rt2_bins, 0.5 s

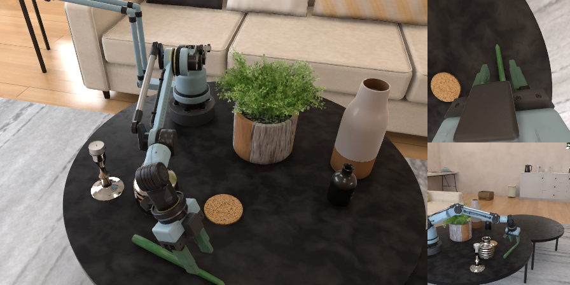R 584 197 482, 11 43 -90, 97 -24 0, 46. Camera 1006 341 1159, -75 -20 -63, -25 97 0

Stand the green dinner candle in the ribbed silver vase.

0 130 135 96 128 128 128 238
